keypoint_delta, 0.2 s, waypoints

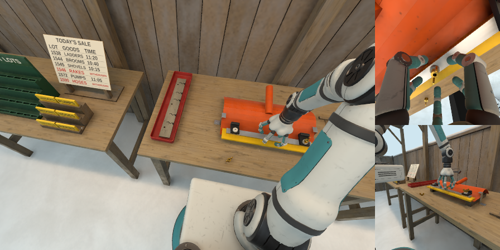R 411 736 399, 0 100 0, -26 0 -97, 72, tips 0 -44 146, 42 -13 146, 26 35 146, -26 35 147, -42 -13 146. Base. Camera 833, 0 85 53, 100 0 0

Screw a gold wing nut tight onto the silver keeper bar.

R500498500500500505499499496t500500500i500500500m500500500r500500500l501500500 B500500500
